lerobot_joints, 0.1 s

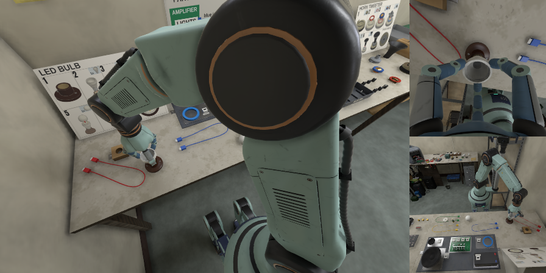R joints -36 16 102 -8 54 146, 370 272 90, -1 0 -100, -26 -97 0, 50, tips 0 -34 146, 28 16 147, -29 17 147. Torso joints 149. Base. Head -23 56. Camera 49 182 587, 52 -22 -83, -39 -92 0
{"j1.pos": -36.3, "j2.pos": 15.6, "j3.pos": 101.9, "j4.pos": -8.2, "j5.pos": 53.8, "j6.pos": 145.5, "grip.pos": 35, "thumb_x.pos": 0.0, "thumb_y.pos": -33.6, "thumb_z.pos": 146.2, "index_x.pos": 28.3, "index_y.pos": 15.7, "index_z.pos": 146.6, "middle_x.pos": -28.9, "middle_y.pos": 16.6, "middle_z.pos": 146.6, "t1.pos": 148.6, "forward.pos": 0.0, "left.pos": 0.0, "turn_left.pos": 0.0, "pan.pos": -23.0, "tilt.pos": 55.6}

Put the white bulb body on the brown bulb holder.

{"j1.pos": -36.4, "j2.pos": 15.6, "j3.pos": 102.0, "j4.pos": -8.2, "j5.pos": 53.7, "j6.pos": 148.3, "grip.pos": 37, "thumb_x.pos": 0.0, "thumb_y.pos": -35.6, "thumb_z.pos": 146.2, "index_x.pos": 29.9, "index_y.pos": 17.3, "index_z.pos": 146.6, "middle_x.pos": -31.0, "middle_y.pos": 17.7, "middle_z.pos": 146.6, "t1.pos": 148.6, "forward.pos": 0.0, "left.pos": 0.0, "turn_left.pos": 0.0, "pan.pos": -22.9, "tilt.pos": 55.6}
